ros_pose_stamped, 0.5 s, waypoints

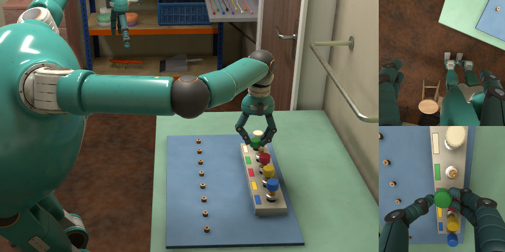R 592 -260 128, -1 0 -100, 96 -29 -1, 22, tips 0 -20 145, 12 19 147, -12 20 146. L 323 207 313, 0 0 -100, 0 -100 0, 126, tips 0 75 145, 12 -74 147, -12 -74 147. Base. Camera -6 -1393 880, 29 82 -49, 94 -33 0
right_pose: {position: {x: 0.5920, y: -0.2597, z: 0.1282}, orientation: {x: -0.803, y: -0.596, z: 0.003, w: 0.004}}
right_gripper: {position: 0.0222}
right_thumb: {thumb_x: 0.0000, thumb_y: -0.0199, thumb_z: 0.1449}
right_index: {index_x: 0.0115, index_y: 0.0191, index_z: 0.1469}
right_middle: {middle_x: -0.0115, middle_y: 0.0198, middle_z: 0.1463}
left_pose: {position: {x: 0.3232, y: 0.2068, z: 0.3129}, orientation: {x: -1.000, y: 0.000, z: 0.000, w: 0.000}}
left_gripper: {position: 0.1261}
left_thumb: {thumb_x: 0.0000, thumb_y: 0.0751, thumb_z: 0.1454}
left_index: {index_x: 0.0115, index_y: -0.0741, index_z: 0.1465}
left_middle: {middle_x: -0.0115, middle_y: -0.0741, middle_z: 0.1465}
base: {forward: 0.0000, left: 0.0000, turn_left: 0.000}

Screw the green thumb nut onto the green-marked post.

right_pose: {position: {x: 0.6238, y: -0.2377, z: 0.1143}, orientation: {x: -0.732, y: -0.681, z: -0.001, w: 0.002}}
right_gripper: {position: 0.0077}
right_thumb: {thumb_x: 0.0000, thumb_y: -0.0040, thumb_z: 0.1390}
right_index: {index_x: 0.0115, index_y: 0.0060, index_z: 0.1421}
right_middle: {middle_x: -0.0115, middle_y: 0.0074, middle_z: 0.1425}
left_pose: {position: {x: 0.3233, y: 0.2069, z: 0.3129}, orientation: {x: -1.000, y: 0.000, z: 0.000, w: 0.000}}
